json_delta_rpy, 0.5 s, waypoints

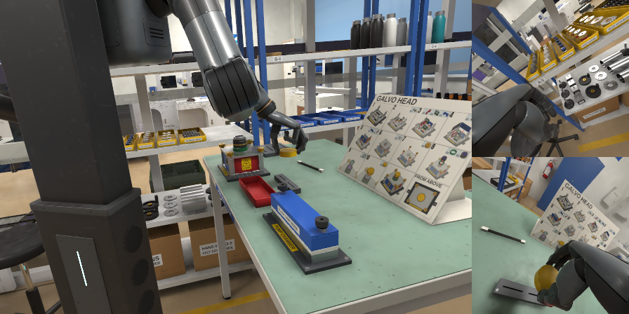R 326 -390 126, -1 -1 -100, 27 -96 1, 47, tips 17 15 124, 26 77 125, 6 79 124, -14 43 56. L 301 375 88, 0 -1 -100, -71 -70 1, 12, tips 16 -32 123, 25 -61 124, 6 -61 125, -13 -40 67. Base. Camera -589 -522 377, 91 31 -28, 30 -95 -8

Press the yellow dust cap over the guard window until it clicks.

{"right": {"position": {"x": 69.4, "y": 102.5, "z": 28.8}, "rotation": {"roll": 0.3, "pitch": -0.4, "yaw": 22.8}, "grip": 0.33, "thumb": {"thumb_x": 6.4, "thumb_y": 47.2, "thumb_z": -17.1}, "index": {"index_x": -2.0, "index_y": -24.7, "index_z": -6.0}, "middle": {"middle_x": 0.0, "middle_y": -24.5, "middle_z": -8.0}, "ring": {"ring_x": 0.1, "ring_y": 0.2, "ring_z": -0.3}}, "left": {"position": {"x": 0.1, "y": 0.1, "z": 0.0}, "grip": 0.14, "thumb": {"thumb_x": 0.0, "thumb_y": -0.1, "thumb_z": 0.0}, "index": {"index_x": -0.6, "index_y": 0.9, "index_z": 0.0}, "middle": {"middle_x": 0.0, "middle_y": -0.1, "middle_z": 0.0}, "ring": {"ring_x": -0.1, "ring_y": 0.0, "ring_z": 0.1}}}
